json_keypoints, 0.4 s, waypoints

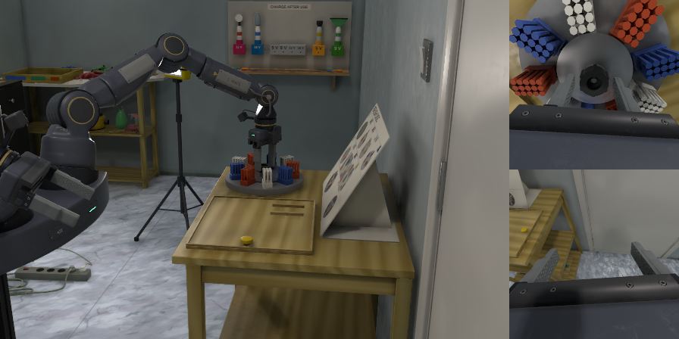R 374 -305 248, 82 27 -50, 31 -95 0, 110. L 483 586 61, 0 -1 -100, 44 90 -1, 57. Base. Camera 879 -1098 591, -24 92 -30, 97 25 0
{"right": {"points": [275.8, -337.7, 308.1, 354.1, -243.4, 248.0, 394.5, -367.0, 247.6]}, "left": {"points": [483.7, 587.3, 181.1, 500.3, 620.7, 60.7, 466.4, 551.5, 61.5]}, "base": [0.0, 0.0, 0.000]}

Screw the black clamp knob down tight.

{"right": {"points": [275.8, -337.7, 308.1, 354.1, -243.4, 248.1, 394.5, -366.9, 247.6]}, "left": {"points": [483.2, 587.0, 180.7, 490.8, 602.2, 60.4, 474.6, 568.9, 60.9]}, "base": [-0.1, 0.1, 0.000]}
